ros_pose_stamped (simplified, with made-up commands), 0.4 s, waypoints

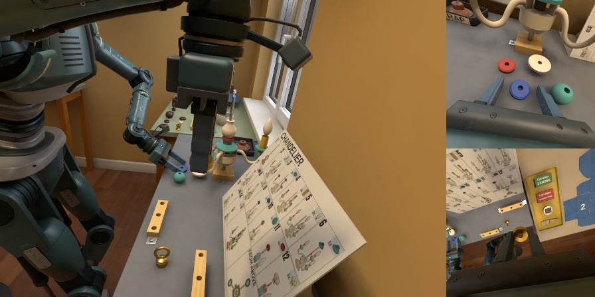R 367 -464 345, -1 0 -100, -32 -95 0, 29. L 415 69 18, 81 -20 -55, -25 -97 -1, 67. Base. Camera 307 -727 483, 29 86 -42, 96 -26 12
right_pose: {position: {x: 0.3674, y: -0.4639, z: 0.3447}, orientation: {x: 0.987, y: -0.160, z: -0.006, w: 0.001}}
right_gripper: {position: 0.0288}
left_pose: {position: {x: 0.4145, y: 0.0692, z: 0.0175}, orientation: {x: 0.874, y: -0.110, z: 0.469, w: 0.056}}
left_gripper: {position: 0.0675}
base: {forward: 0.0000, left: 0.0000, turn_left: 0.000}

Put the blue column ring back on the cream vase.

right_pose: {position: {x: 0.3674, y: -0.4638, z: 0.3449}, orientation: {x: 0.987, y: -0.160, z: -0.006, w: 0.001}}
right_gripper: {position: 0.0000}
left_pose: {position: {x: 0.4143, y: 0.0699, z: 0.0173}, orientation: {x: 0.874, y: -0.110, z: 0.469, w: 0.056}}
left_gripper: {position: 0.0275}
